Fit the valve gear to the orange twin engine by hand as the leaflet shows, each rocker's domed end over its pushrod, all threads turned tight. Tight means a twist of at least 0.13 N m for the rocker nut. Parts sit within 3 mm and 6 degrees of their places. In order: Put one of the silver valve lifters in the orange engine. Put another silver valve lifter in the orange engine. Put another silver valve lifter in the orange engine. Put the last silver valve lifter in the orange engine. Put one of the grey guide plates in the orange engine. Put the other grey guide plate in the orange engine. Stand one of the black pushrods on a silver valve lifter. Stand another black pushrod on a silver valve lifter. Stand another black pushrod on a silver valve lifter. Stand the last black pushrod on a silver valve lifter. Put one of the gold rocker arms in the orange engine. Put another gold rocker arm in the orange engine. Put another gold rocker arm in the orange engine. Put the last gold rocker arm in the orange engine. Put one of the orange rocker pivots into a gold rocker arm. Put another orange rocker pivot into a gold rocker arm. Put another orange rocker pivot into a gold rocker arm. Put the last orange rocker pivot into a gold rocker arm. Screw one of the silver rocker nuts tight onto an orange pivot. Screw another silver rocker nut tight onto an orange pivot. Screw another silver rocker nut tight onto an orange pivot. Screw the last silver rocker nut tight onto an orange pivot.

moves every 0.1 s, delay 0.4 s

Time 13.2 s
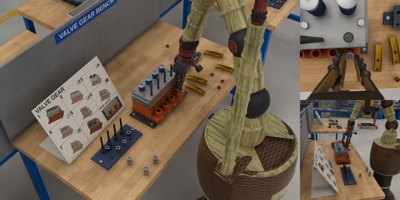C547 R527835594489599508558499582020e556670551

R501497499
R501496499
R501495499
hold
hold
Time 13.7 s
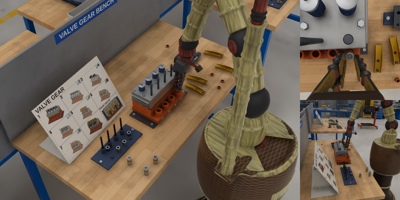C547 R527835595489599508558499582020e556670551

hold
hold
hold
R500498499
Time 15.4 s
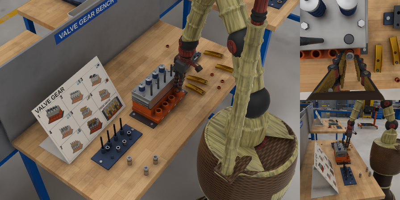C547 R527835595489599508558499582020e556670551

R501504499
R501504499
R501504499
R501503499
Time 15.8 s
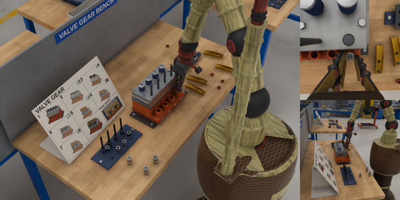C547 R527838595490599508558499582020e555672553

R501504499
R501504499
R501504499
R501504499
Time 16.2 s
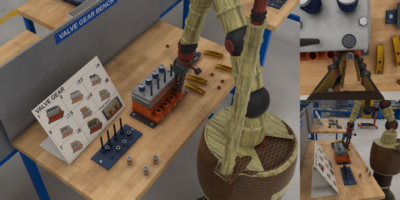C547 R527840595490599508558499582020e553673555

R501503499
hold
hold
R501500499500500500513
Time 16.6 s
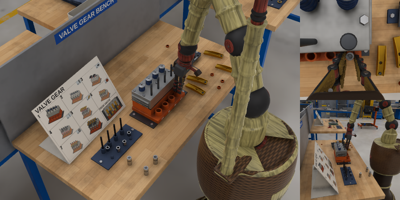C547 R527842595490599508558499582020e553675556

hold
hold
hold
hold
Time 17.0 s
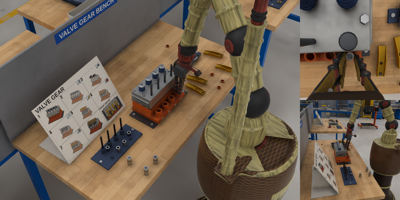C547 R527843595490599508558499582020e552675557

hold
R501497499
R501496499
R500493499
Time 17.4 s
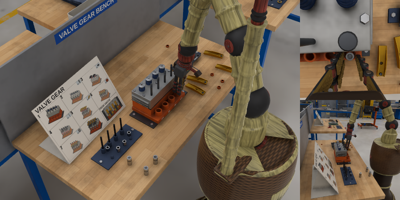C547 R527843595490599508558499582032e552676557

R500488498
R499484493
R496486480
R491490466
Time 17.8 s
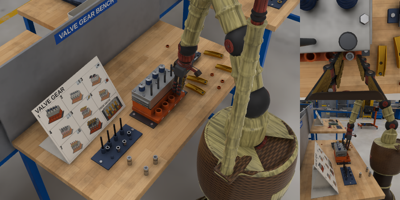C547 R527842595490599508558499581033e552675557

R487493454
R485495448
R485497446
R485499446
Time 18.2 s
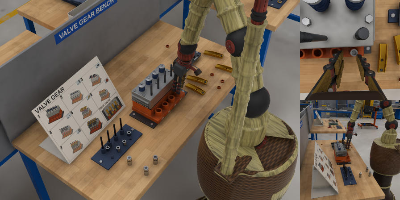C547 R526837590490599508558499581033e553671552

R485499446499499501500
R484499445
R484498445
R484498445499500501500
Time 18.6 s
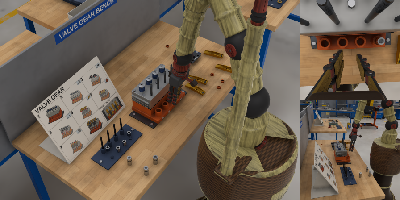C547 R521836572491599509558498581033e548667542

R483498446
R484499445
R484500446
R484500446
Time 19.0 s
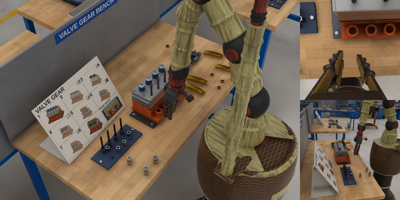C547 R514837548490599509558498582033e541666530

R484500445
R484501446498500501500
R485502448
R487503453
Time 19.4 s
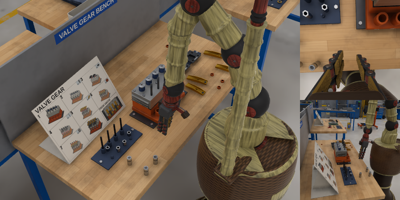C547 R509838526490599509558498582033e534666516

R490504463
R492504474
R496504487
R498502495
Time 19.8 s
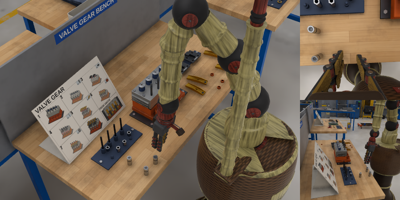C547 R503839505490599509558499581033e528667500

R500500499
hold
hold
hold
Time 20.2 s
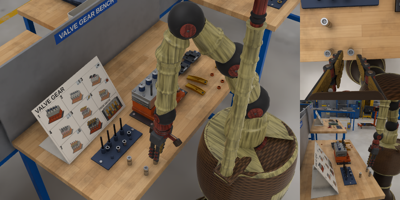C547 R500841496489599509558499581033e524669491

hold
hold
R502500501
hold
hold
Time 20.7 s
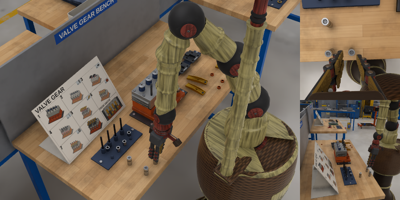C547 R500841495489599508558500582033e524669491

R502499500
hold
hold
R501504502
R501510503
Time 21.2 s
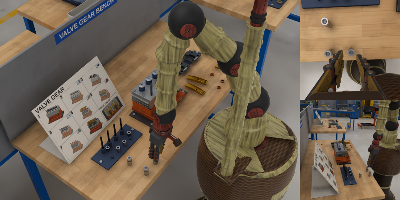C547 R500842496489599508558500582033e524669491

R502515504
R502515503
R502514502
R501510501
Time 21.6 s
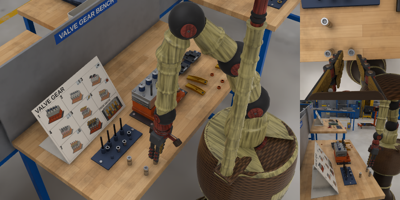C547 R500842496489599508558500582033e524670491

R501505500
R501501500
hold
hold
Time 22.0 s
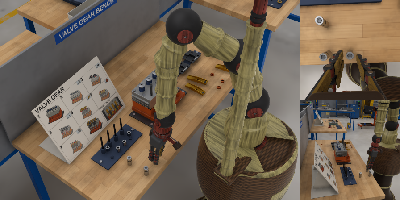C547 R500848497489599508558500582033e522676492

hold
hold
hold
R501498500
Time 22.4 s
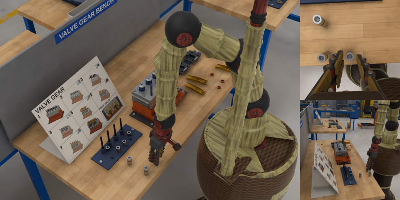C547 R500850497489599508558500582033e522678492

hold
hold
hold
R501499500500500500478
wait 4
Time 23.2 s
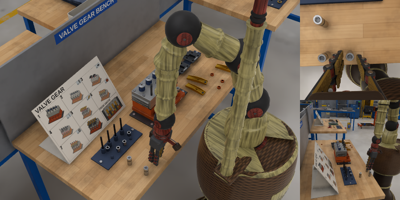C547 R500850497489599508558500582033e522678492

hold
hold
hold
R502498500
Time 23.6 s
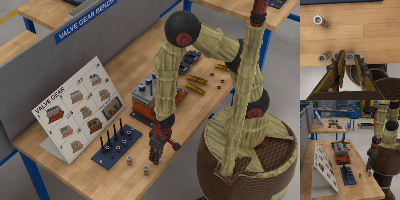C547 R500850497489599508558500582024e522678492

R502496500
R503492505
R505488513
R507485526500500501500
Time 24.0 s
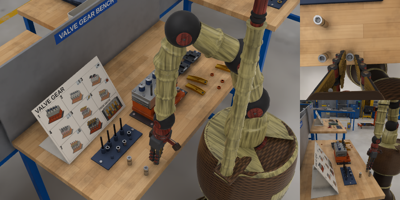C547 R500850497489599508558500582020e522678492

R511484539
R513484548
R514486553e518490536
R514487555e516492536
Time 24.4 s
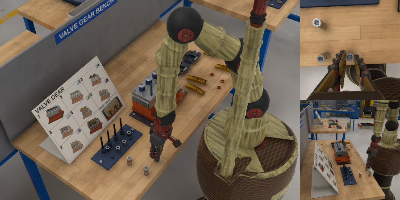C547 R501847500489599508558500582020e524675494

R515488556e512493535
R515488555
R514489556
R513492549501500499500
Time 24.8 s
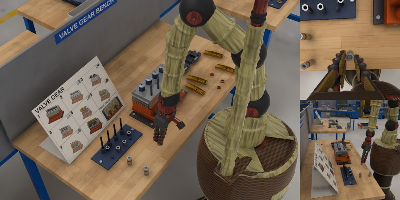C547 R504842517488599507558501582020e533670508

R510494537
R508496525
R507496520
R507496520
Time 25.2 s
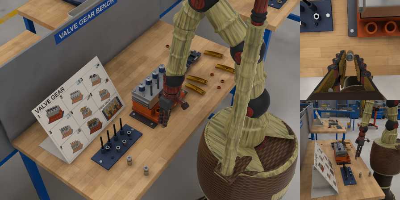C547 R509837542488599507558501582020e540667522

R508495526
R510494536
R512494544
R514494549
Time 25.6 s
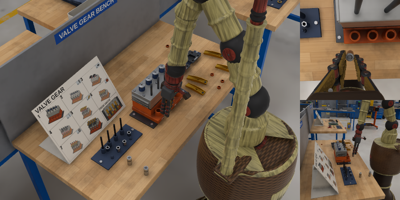C547 R512835552489599507558501582020e541665531

R514495548
R512498541
R510500531
R506502518
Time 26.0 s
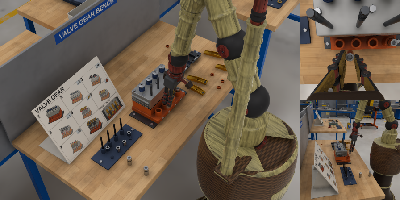C547 R514833568488599506557501582020e545664538

R503502508
hold
hold
hold
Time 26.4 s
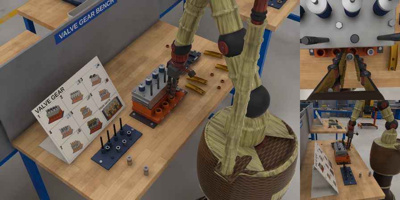C547 R518832583489599507558501582020e550666545

hold
hold
R501500500
R501502500
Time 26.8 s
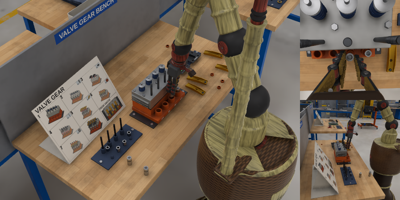C547 R518833584489599507558500582020e550667547

R501503500
R501504500
R501504500
R501504499
R501504499
R501504499
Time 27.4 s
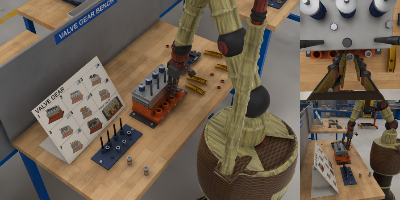C547 R518834584489599507558500582020e549668548

R501504500
R501504500
R501504500
R501504500
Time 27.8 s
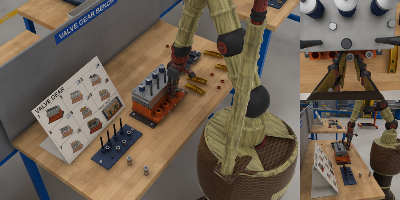C547 R518836584489599507558501582020e548669549

R501504500500500501500
R502505499
R502505499
R501504499
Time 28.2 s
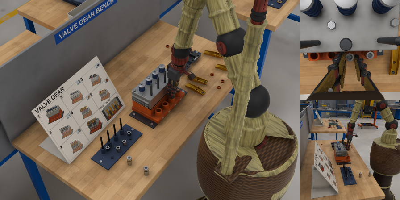C547 R518839584489599507558501582020e547671551

R501503499
R501503499500500500500
hold
hold
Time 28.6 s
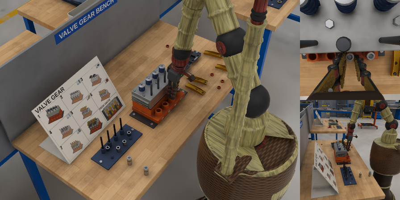C547 R518841584488599507558501582020e546672553

hold
hold
hold
hold
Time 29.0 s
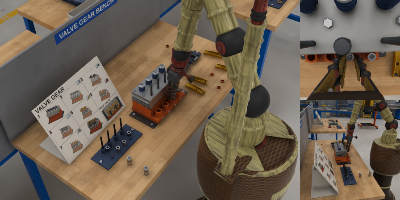C547 R518842584489599507558501582020e545673554

R501500498
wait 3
R502500499500500500513
hold
hold
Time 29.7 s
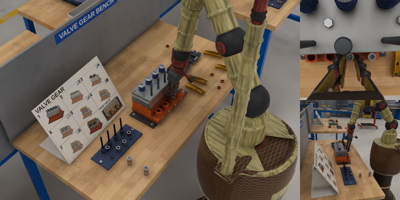C547 R518842584489599507558501582020e545673554

hold
R501499499
hold
R501496498
R502491498
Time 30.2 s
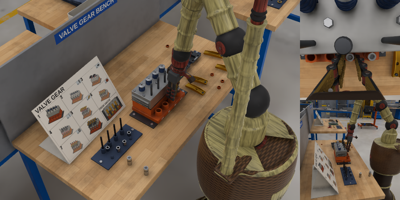C547 R518843584489599507558501582027e545673554

R505486495
R509484490
R512484485500500501500e512489485
R514486482502500503500
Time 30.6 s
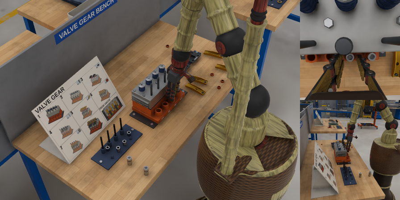C547 R518842584489599507558501582033e545673554

R513488480503500504500
R509490479504500504500
R504492477504500504500
R500494473504500504500
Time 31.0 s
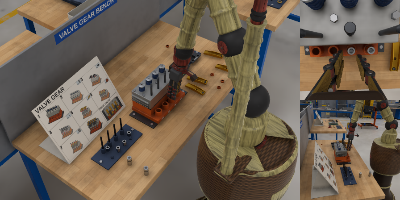C547 R521836581488599507558501582033e549668548

R495494468504500505500
R491494467503500504500
R488493466501500503500
R487494468
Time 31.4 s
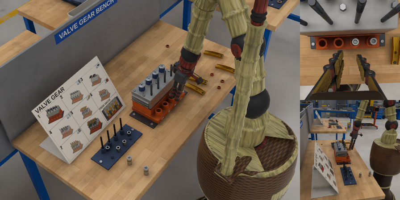C547 R524832574483598512558500582033e556665538

R489495474
R493497482
hold
hold
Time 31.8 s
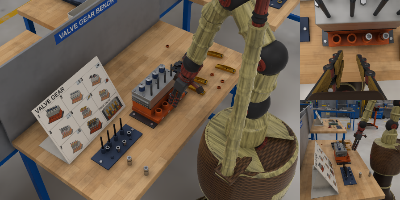C547 R521830561478596517558499581033e564666521

hold
hold
hold
hold
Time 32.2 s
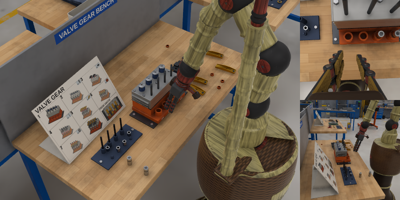C547 R517829553478596516558499581033e563665516

hold
R500498499
R497497498501500500500
R492497497
R488497495501500501500
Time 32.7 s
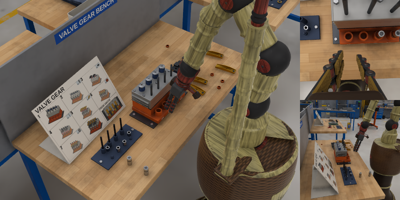C547 R517829553478596516558500581033e563665516

R484496493502500501500
R481494491
R479494486502501501500
R477495483e490500490
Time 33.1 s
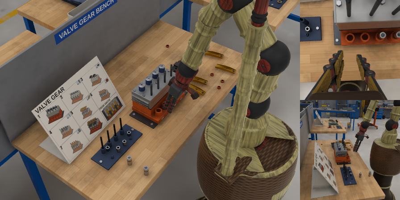C547 R515828552478596517558499581033e562665516

R475494479501501501500e491501488
R475494475e490500487
R476494471e490500486
R478495466500500500500e490500485
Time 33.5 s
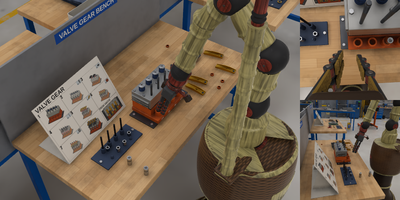C547 R506827548477595520559497581033e559665513

R480495461499500499500e490500484
R482495457498500499500e490500484
R485496454497500499500e492500484
R489497452496500498500
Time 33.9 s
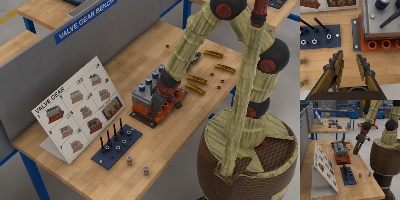C547 R498825539477595521560496580033e556665508

R493498450496500497500
R496497450495499497500
R499498451495499497500
R502498454495499497500
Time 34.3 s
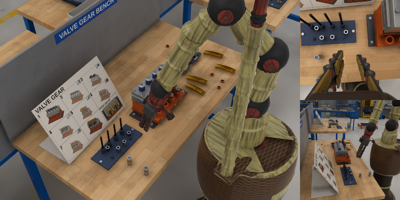C547 R490823522479596520560496580033e554665500

R504498457495499497500
R505498462495499498500
R505498468495499498500
R505499475496499498500
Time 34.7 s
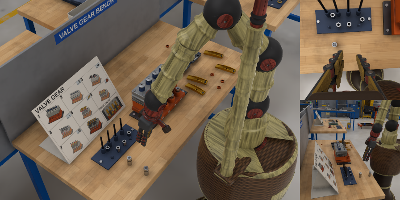C547 R488823500484598515559497580033e550663494

R504499483497500498500
R504499490
hold
hold
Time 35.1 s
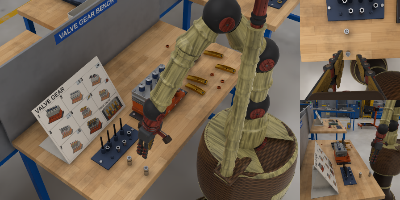C547 R489822485487599510558499581033e549662488

hold
hold
hold
hold
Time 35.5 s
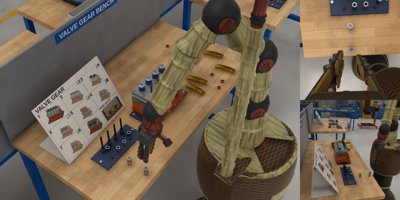C547 R490822481489599509558500581033e549662487

hold
R501498501
hold
hold
R502498500
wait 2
